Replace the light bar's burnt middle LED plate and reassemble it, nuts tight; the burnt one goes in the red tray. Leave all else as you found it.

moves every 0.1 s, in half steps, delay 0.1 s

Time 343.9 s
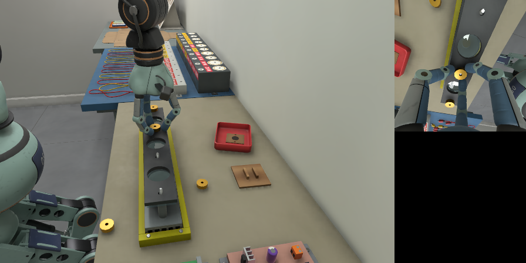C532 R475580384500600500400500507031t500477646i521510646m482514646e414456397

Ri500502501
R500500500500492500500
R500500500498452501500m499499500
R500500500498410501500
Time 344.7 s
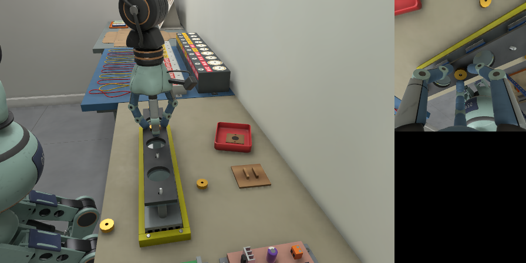C532 R475580384500600500441500419033t500476646i521513647m479512646e414456397

R500500500498386501500
R500500500500386500500t500504500i495497500m504498500
R500500500500386500500
R500500500500394500500t500504500
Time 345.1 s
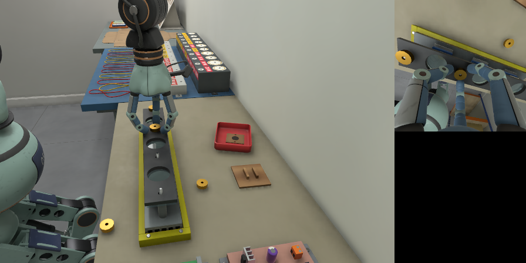C532 R475580384500600500522500403027t500479646i519511647m481511646e414456397

R500500500500434500500t500504500i495497499m504498500
R500500500500486500500t500504500i495497499m504498500
R500500500500544500500t500504500i495497500m499500500
R500500500500590500500t500505498i493496497m507496497
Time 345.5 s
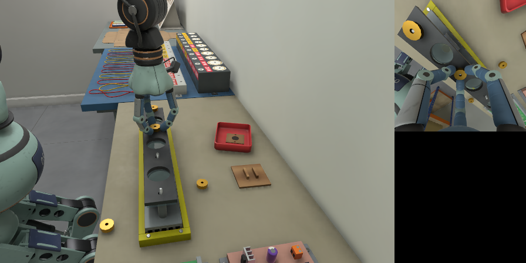C532 R475580384501600500537500407022t500481647i516508647m483510647e414456397

R500500500500612500500t500513493i482491489m517489490
R497500499500608500500t500520488i472487480m527484481
R497500499500568500500t500522487i468488477m529481478
Ri468491478m527480479
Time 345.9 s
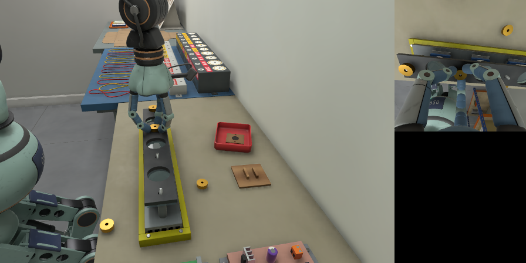C532 R475580384500600499469499405017t500484645i517502646m487512645e414456397

R500498500502504499500i467493478m524478479
Ri466494478m523477479
R500498500500500500500
Ri466495478m523476479
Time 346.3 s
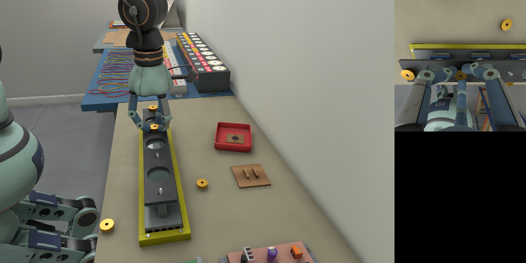C532 R475580384500600500467500406017t500484645i516503645m487512645e414456397

hold
Ri465496478
hold
R497498499500526500500
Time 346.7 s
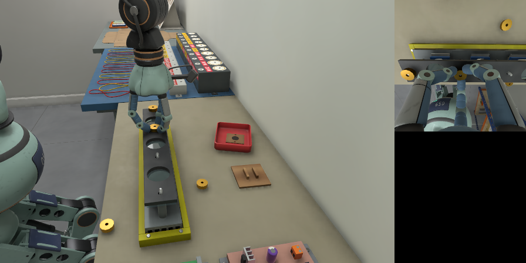C532 R475580384500600500468500405017t500485645i515505646m485511646e414456397

R497498499500570500500
R498498501500576500500
R498498501500540500500i465496478m524476479
hold
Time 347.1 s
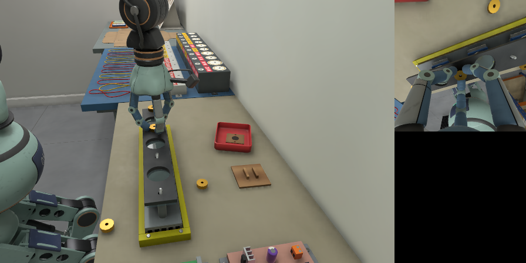C532 R475580384500600499433499426017t500485645i515504646m486511646e414456397

hold
Rt501516491i471495483m521482484
Rt500505497i490498496m507492496
Rt500499500i501501500m499500500
Rt500497500i502502500m497501500
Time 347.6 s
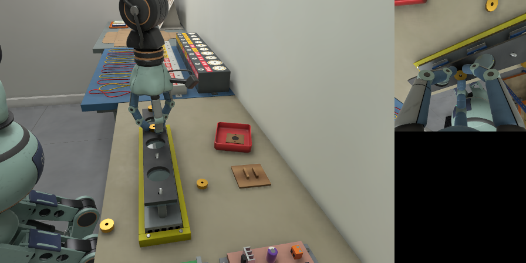C532 R474580384500600499432499426020t500483645i517504646m486512646e414456397

Rt500496500i503503500m495502500
R500500500500502500500t500494500i504507500m494501500
Rt500495501i504508500m495500501
Ri502506500
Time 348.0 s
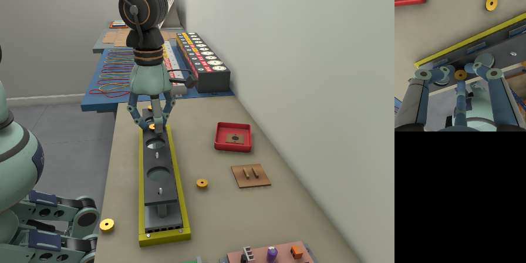C532 R474580384500600499432499427031t500477646i521510646m480513646e414456397

hold
hold
Rt500499500
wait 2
R500490500502482499500
R500482500502462499500
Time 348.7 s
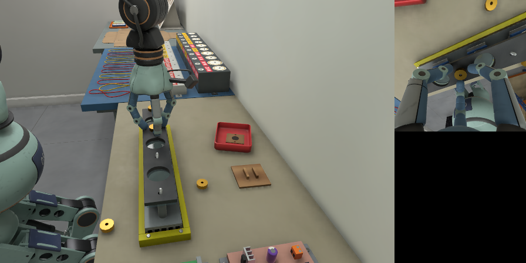C532 R474580384500600499433499426034t500475646i522513646m479513647e413455397

R501472497500440500500
R508466494500420500500
R519474484500410500500
R529486474498404501500
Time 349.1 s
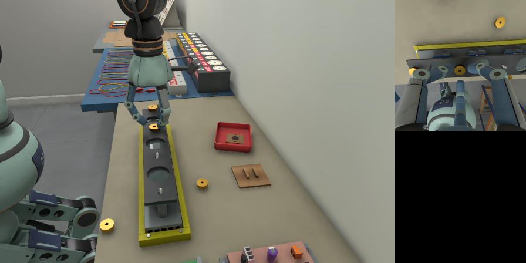C532 R476573383501600500478501403034t500475646i522513646m478513647e411454397

R545496461498404501500
R558502450498400501500
R563514443498402501500
R565526442500408500500
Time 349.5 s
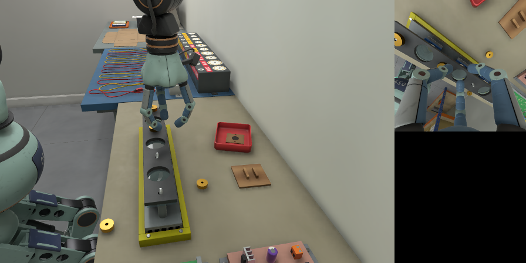C532 R486573374500600500549500413034t500475646i522513646m478513647e421459392

R561538448500422500500
R554548452499436498500
R543556462499456498500
R531554473499476498500
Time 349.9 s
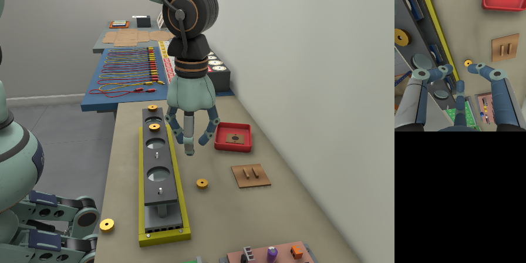C532 R499582363500600501587501451034t500475646i522513646m478513647e434469386

R519548484497488499500
R507540492
R504532498
R503526501
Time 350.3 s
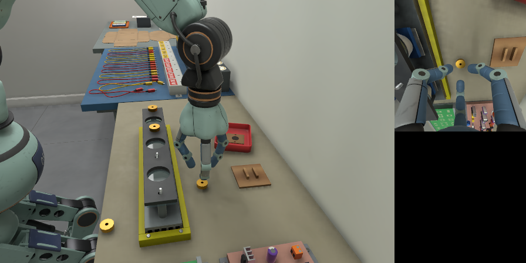C532 R502592360499600500591500458034t500475646i522513646m478513647e439475384

R500518500
R498510501
R500504500
hold
